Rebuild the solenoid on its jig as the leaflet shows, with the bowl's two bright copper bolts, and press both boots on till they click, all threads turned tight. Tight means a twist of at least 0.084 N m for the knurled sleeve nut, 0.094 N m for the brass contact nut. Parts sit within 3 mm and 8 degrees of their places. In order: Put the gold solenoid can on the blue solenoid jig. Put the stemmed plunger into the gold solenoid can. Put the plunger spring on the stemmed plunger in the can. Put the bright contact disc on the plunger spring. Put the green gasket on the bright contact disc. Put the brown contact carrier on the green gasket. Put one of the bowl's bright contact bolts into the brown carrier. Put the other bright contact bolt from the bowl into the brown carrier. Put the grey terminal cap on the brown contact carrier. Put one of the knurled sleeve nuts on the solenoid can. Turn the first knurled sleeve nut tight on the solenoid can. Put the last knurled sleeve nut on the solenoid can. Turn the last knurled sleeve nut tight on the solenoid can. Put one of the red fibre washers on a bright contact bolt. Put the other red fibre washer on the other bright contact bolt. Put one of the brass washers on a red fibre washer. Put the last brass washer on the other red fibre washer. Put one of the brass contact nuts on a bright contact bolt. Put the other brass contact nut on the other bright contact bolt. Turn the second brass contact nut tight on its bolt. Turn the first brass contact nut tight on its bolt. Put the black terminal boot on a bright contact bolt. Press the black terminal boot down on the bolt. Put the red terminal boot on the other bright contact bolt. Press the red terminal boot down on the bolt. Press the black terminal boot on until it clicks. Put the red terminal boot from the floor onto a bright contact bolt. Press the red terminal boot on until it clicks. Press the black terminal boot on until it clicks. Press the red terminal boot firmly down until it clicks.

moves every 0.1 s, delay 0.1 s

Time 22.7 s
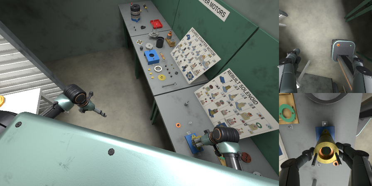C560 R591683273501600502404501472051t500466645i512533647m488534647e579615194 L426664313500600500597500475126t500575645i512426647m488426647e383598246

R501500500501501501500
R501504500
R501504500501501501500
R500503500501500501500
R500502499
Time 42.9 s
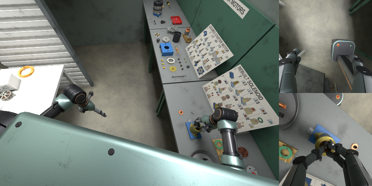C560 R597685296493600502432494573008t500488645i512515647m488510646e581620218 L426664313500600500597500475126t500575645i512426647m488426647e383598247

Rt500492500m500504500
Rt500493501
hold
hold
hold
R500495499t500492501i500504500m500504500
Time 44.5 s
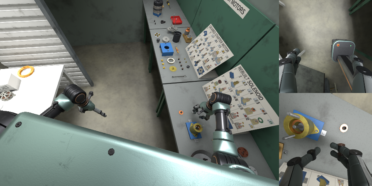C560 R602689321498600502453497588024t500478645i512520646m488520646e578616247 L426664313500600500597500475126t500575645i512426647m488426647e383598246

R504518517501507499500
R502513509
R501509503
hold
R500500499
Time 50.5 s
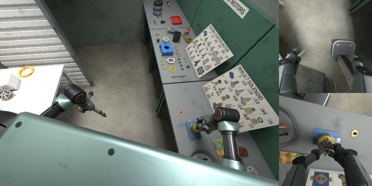C560 R596678294499600504467496594006t500488645i512511647m488512646e580620214 L426664313500600500597500475126t500575645i512426647m488426647e383598247

R500509499
R500507498
R500506498
R499507499
R499506499t500505498
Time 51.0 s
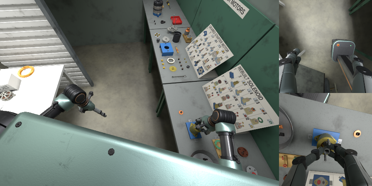C560 R596683294500600504467496594006t500488645i512511647m488512646e577621215 L426664313500600500597500475126t500575645i512426647m488426647e383598247

R500505499t500504499i500496499m500497499
hold
hold
Rt500504498
hold
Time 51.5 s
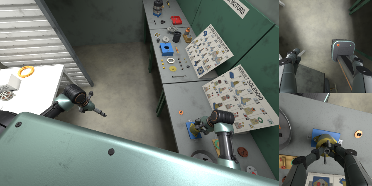C560 R596685294500600504467496594007t500488646i512511647m488512647e577621215 L426664313500600500597500475126t500575645i512426647m488426647e383598247

Rt500503499i500497499m500498499
Rt500501500i500499500m500499500
Rt500499500i500501500m500501500
Rt500498500i500502500m500502500
Rt500496500i500504500m500503500
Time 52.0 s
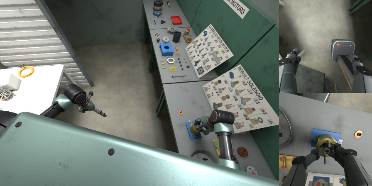C560 R596685294500600504467496594009t500487645i512512647m488513647e577621215 L426664313500600500597500475126t500575645i512426647m488426647e383598247

Rt500495500i500505500m500504500
Rt500492501i500507500m500506500
Rt500492501i500505500m500503500
Rt500491501
Rt500493501
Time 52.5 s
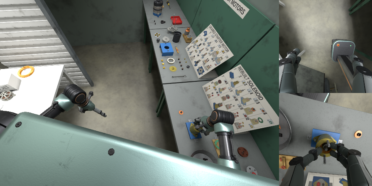C560 R596684294500600504467496594019t500482645i512519647m488518647e577621215 L426664313500600500597500475126t500575645i512426647m488426647e383598246

hold
hold
R500496499i500499500
R500490499
R500481501t500502500
R498477504t500503500
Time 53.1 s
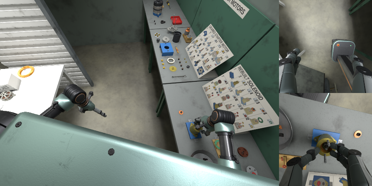C560 R596682294500600504467496594025t500476646i512518647m488518647e578620214 L426664313500600500597500475126t500575645i512426647m488426647e383598246

R495483510t500504500
R493493515t500502500
R494498514
R496499509
R498499503
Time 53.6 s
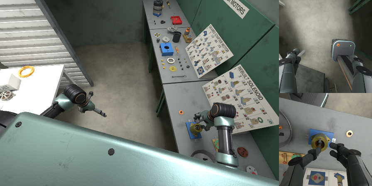C560 R593676300500600504467496594021t500480646i512518647m488518647e576621220 L426664313500600500597500475126t500575645i512426647m488426647e383598246

hold
hold
hold
Ri500501500
Rt500492502i500508502m500508502
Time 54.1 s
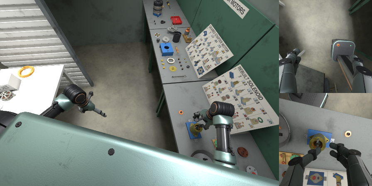C559 R593676301500600504467496594021t500480646i512518647m488518647e575622221 L426664313500600500597500475126t500575645i512426647m488426647e383598247

Rt500475505i500526505m500526505
Rt500458503i500544502m500544502
Rt500454498i500546498m500546498
Rt500468495i500533495m500533495
Rt500483495
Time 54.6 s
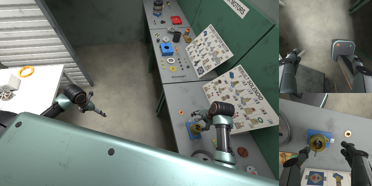C560 R593676301500600504467496594112t500435649i512564650m488564650e575622221 L426664313500600500597500475126t500575645i512426647m488426647e383598246

Rm500506498
Ri500502499
R500499500t500504500i500496500m500496500
R499498502t500512500i500488500m500488500
R498497504t500512500
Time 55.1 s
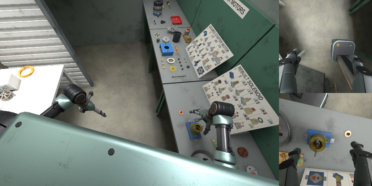C560 R593676302500600504467496594126t500428646i512571647m488571647e574622222 L426664313500600500597500475126t500575645i512426647m488426647e383598246

R497496505t500510499i500490499m500490499
R496495507t500507499i500490499m500490499
R495493511t500505500i500489500m500490500
R493492515t500505500i500488500m500489500
R492494516499500501500t500506500i500488498m500488498
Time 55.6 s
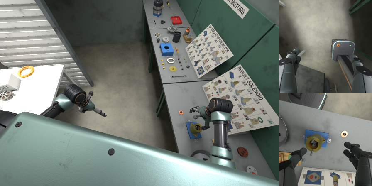C560 R590673307500600505467496594094t500442646i512553647m488553647e571622228 L426664313500600500597500475126t500575645i512426647m488426647e383598247

R492496517t500508500i500488494m500489495
R492502517t500508500i500488488m500488489
R492509517t500509499i500488486m500487486
R492514516t500509495i500494492
R493517515500500500500t500509492i500496495m500497494
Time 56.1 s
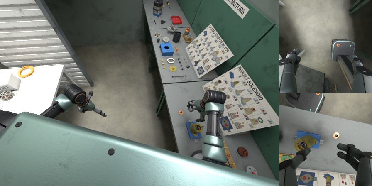C560 R586675317499600503467497594062t500454645i512533634m488533634e566621239 L426664313500600500597500475126t500575645i512426647m488426647e383598246

R494521512t500509489i500498498m500499498
R495523511t500510491i500500499m500500499
R495524510500500500500t500505499i500498499m500497499
R496522509t500499500i500499500m500499500
R496521508t500501496
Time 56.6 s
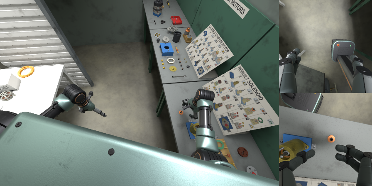C560 R582688324499600502467498594046t500467635i512530631m488530630e563619246 L426664313500600500597500475126t500575645i512426647m488426647e383598246

R496519508t500502494
R497517507500500500500t500501499i500499500m500499500
R498514505t500501499i500501500m500501500
R498512505i500499499m500499500
R498510503t500503498i500498499m500497499
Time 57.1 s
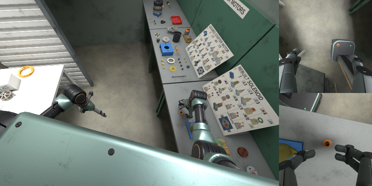C560 R581698328499600502467498594045t500468631i512530631m488530631e563617253 L426664313500600500597500475126t500575645i512426647m488426647e383598246

R499507502i500497499
R500506500t500500499i500501500m500501500
R500504500t500499500
R500503500
hold
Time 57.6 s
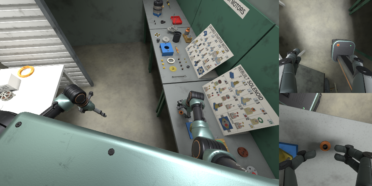C560 R580702329499600502467498594043t500469629i512529630m488529630e563616255 L426664313500600500597500475126t500575645i512426647m488426647e383598246

hold
hold
hold
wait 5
R501505498
R501511497
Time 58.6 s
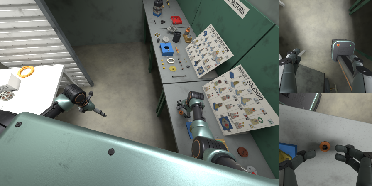C560 R580702329499600502467498594044t500469629i512530630m488530630e563616255 L426664313500600500597500475126t500575645i512426647m488426647e383598246

R500514497
R500514498
R501510499
R501506499
hold
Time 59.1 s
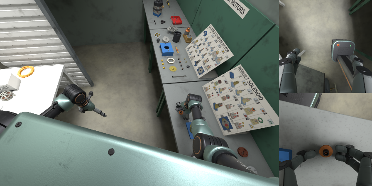C560 R580709328499600502467498594044t500469629i512530630m488530630e564614258 L426664313500600500597500475126t500575645i512426647m488426647e383598246

hold
Rt500505500i500496500m500496500
R500499499t500506500m500495500
Ri500495500
Ri500496500m500495500
Rt500502500i500496500m500495500
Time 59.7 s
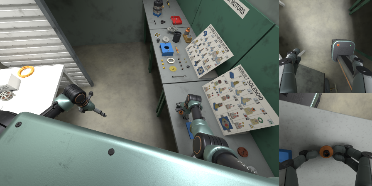C560 R580709328499600502467498594034t500474629i512525630m488525630e564614258 L426664313500600500597500475126t500575645i512426647m488426647e383598246

Ri500496500m500495500
Rt500502500i500496500m500495500
Rt500503500i500496500m500495500
Rt500503500i500496500m500495500
Rt500499500i500496500m500501500
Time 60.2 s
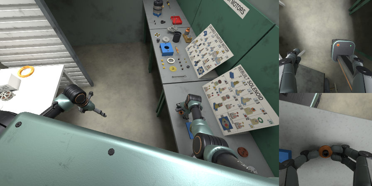C560 R580709328499600502467498594025t500477629i512520630m488519631e564614258 L426664313500600500597500475126t500575645i512426647m488426647e383598246

R501494499t500500499i500500501m500499499
R501487498t500502499i500499499m500498499
R503475493i500500499
R506465487t500503500i500499499m500498500
R509457480t500503501i500498501
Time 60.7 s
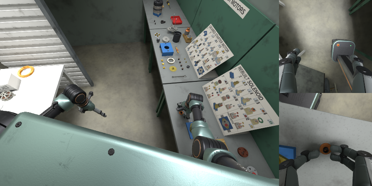C560 R580704327499600502467498594023t500478629i512518630m488517630e564617253 L426664312500600500597500475126t500575645i512426647m488426647e383598246

R511454475t500505501i500496501m500496501
R515459467i500496501m500496501
R519467460t500504500i500495500m500495500
R521476456t500504500i500495500m500495500
R521483455t500504500i500495500m500495500
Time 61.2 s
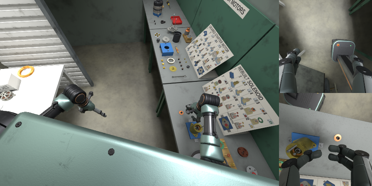C560 R587682313499600503467497594013t500483630i512514631m488513631e567622234 L426664313500600500597500475126t500575645i512426647m488426647e383598246

R519489461t500504500i500495500m500495500
R514492471t500504500i500495500m500495500
R508498483t500504500i500495500m500495500
R503504493t500504500i500496500
Rt500505500
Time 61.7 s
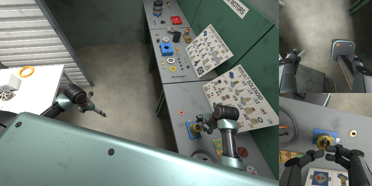C559 R595677295499600502467497594000t500490630i512506631m488505631e579620216 L426664313500600500597500475126t500575645i512426647m488426647e383598247

R500501499t500502500i500499500
Rt500501499i500498499m500498499
Rt500502498i500497498m500498498
R500499499t500502498
R498499503500501500500t500496500i500504500m500504500
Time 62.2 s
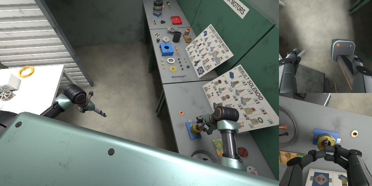C560 R596678295499600502467498594000t500493629i512503630m488503630e579620216 L426664313500600500597500475126t500575645i512426647m488426647e383598247

R495499509t500486502i500517501m500517501
R491499519500501500500t500478501i500522501m500522501
R486500528500501500500t500480501i500522500m500522500
R482506535500502500500i500514500
R480514539500502500500
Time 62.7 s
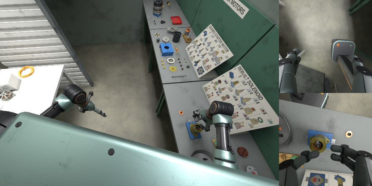C559 R591678305499600502469498595036t500472630i512525631m488525631e570622229 L426664313500600500597500475126t500575645i512426647m488426647e383598247

R482524536500502500500
R484532532501502500500
R488532526501502499500t500500499
R490529521501502499500
R492524516
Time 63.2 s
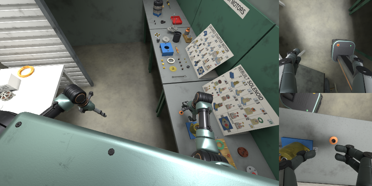C560 R582693323500600501473498596044t500469630i512529631m488530630e563619248 L426664313500600500597500475126t500575645i512426647m488426647e383598246

R494518512501501500500
R497512506
R499508501
hold
hold
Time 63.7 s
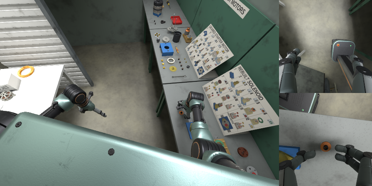C560 R580702328500600502474498597044t500469629i512530631m488530630e563617253 L426664313500600500597500475126t500575645i512426647m488426647e383597246

R501500499
R501500499
hold
hold
hold
hold
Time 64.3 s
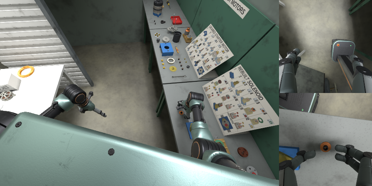C560 R580702328500600502474498597044t500469629i512530631m488530630e563617253 L426664313500600500597500475126t500575645i512426647m488426647e383598246

R500505499
R501511499
R501513499499500501500
R502512500
R501510500500500500500
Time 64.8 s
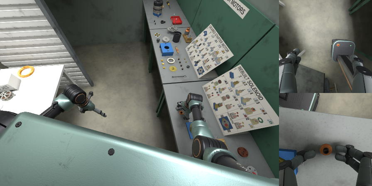C560 R580707328499600501474499597044t500469629i512530631m488530630e564615257 L426664313500600500597500475126t500575645i512426647m488426647e383598246

R501506499
R500502498
hold
hold
hold
Rt500505500i500496500m500496500
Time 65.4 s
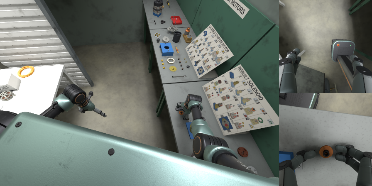C560 R580709328499600501474498597044t500469629i512530631m488530630e564615258 L426664313500600500597500475126t500575645i512426647m488426647e383598246

Rt500506500i500495500m500495500
Ri500495500
Rt500503500i500495500m500495500
Rt500502500i500495500m500495500
Rt500502500i500495500m500495500
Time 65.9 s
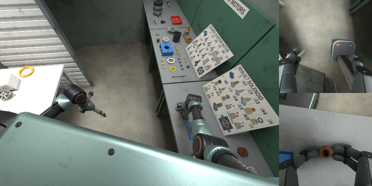C560 R580709328499600501474498597031t500475629i512523631m488523630e564615258 L426664313500600500597500475126t500575645i512426647m488426647e383598246

Rt500503500i500495500m500495500
Rt500503500i500495500m500495500
Rt500504500i500495500m500495500
Rt500500499i500499500m500499500
Rt500502498i500498498
Rm500499498
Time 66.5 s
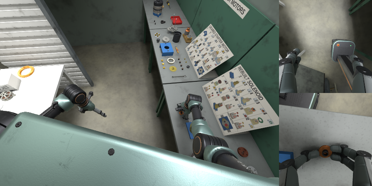C560 R580709328499600501474498597025t500476630i512518631m488519631e564615258 L426664313500600500597500475126t500575645i512426647m488426647e383598246

Rt500504499i500497499m500497499
hold
hold
R501494499
R501487498
R503475493
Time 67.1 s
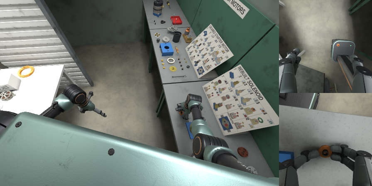C560 R580708328499600501474498597025t500477630i512518631m488519631e564615256 L426664313500600500597500475126t500575645i512426647m488426647e383598246

R506464487
R509456481500500499500
R512453475
R515459467500500499500
R519468461500500499500
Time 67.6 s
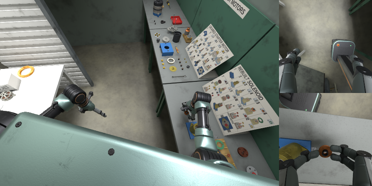C560 R584687319501600502474498597025t500477630i512518631m488519631e565621239 L426664313500600500597500475126t500575645i512426647m488426647e383598246

R521476457500500499500
R521483457
R518489464
R514492472499500499500
R508499484
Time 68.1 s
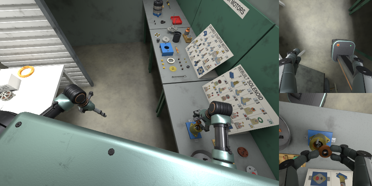C559 R595677298502600502474498597025t500477630i512518631m488519631e576621218 L426664313500600500597500475126t500575645i512426647m488426647e383598247

R502504494500500500500
R500504498
hold
hold
hold
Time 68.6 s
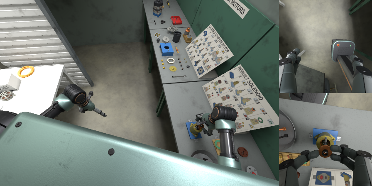C560 R596678295503600502474499597025t500477630i512518631m488519631e577621216 L426664313500600500597500475126t500575645i512426647m488426647e383598246

hold
hold
hold
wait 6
R500504499
R500510499499500500500
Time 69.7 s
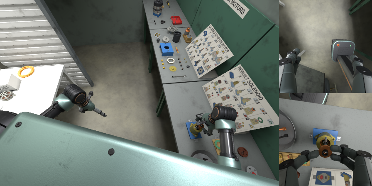C560 R596678296503600502474499597025t500477630i512518631m488519631e577621217 L426664313500600500597500475126t500575645i512426647m488426647e383598247

R500514499
R500515499499500500500
R500512499
R500508499
R500506499
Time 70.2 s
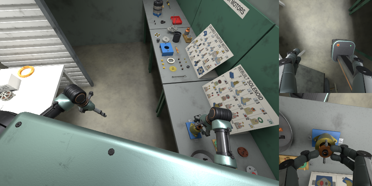C560 R596685295503600500474501597025t500477630i512518631m488519631e575621218 L426664313500600500597500475126t500575645i512426647m488426647e383598246

R500506498
R500505499
R500504499
hold
hold
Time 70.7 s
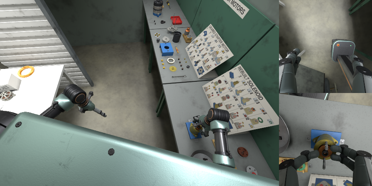C560 R596688295503600500474501597025t500477630i512518631m488519631e574622219 L426664313500600500597500475126t500575645i512426647m488426647e383598247

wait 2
Rt500502500
Rt500501500i500499500m500499500
Rt500499500i500501500m500501500
Rt500498499i500503500m500503500
Rt500496499i500504500m500504500
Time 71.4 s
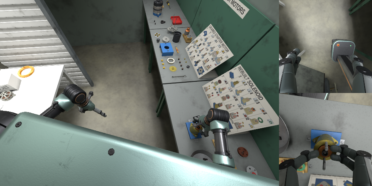C560 R596688295503600500474501597025t500476630i512519631m488519631e574622219 L426664313500600500597500475126t500575645i512426647m488426647e383598247

Rt500492500i500510500m500510500
Rt500495500
hold
hold
Ri500501499
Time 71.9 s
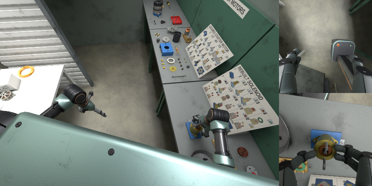C560 R596688295503600500474501597042t500470629i512529631m488529631e574622219 L426664313500600500597500475126t500575645i512426647m488426647e383598247

hold
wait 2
R500496499
R501492498
R505493495
R509495493
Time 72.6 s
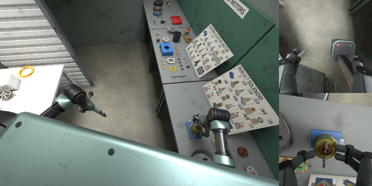C560 R596687295503600500474500597042t500470630i512529630m488529631e575622218 L426664313500600500597500475126t500575645i512426647m488426647e383598246

R510498493
R507500495
R504500497
hold
hold
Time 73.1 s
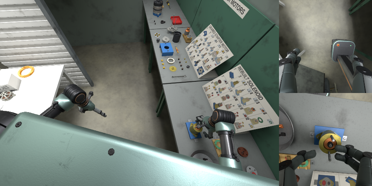C560 R600686293503600500474500597042t500470630i512529630m488529631e579620216 L426664313500600500597500475126t500575645i512426647m488426647e383598247

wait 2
Rt500499502i500502502m500502501
Rt500490510i500511510m500511509
Rt500473517i500528517m500527516
Rt500464514i500534514m500534514
Rt500466506i500528507m500529507
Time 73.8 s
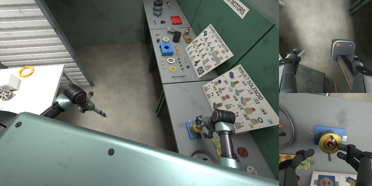C560 R600686293503600500474500597078t500452644i512547644m488548644e579620216 L426664313500600500597500475126t500575645i512426647m488426647e383598247

Rt500480499i500516501
Ri500510499m500510499
hold
hold
R500494498t500509500i500491500m500491500
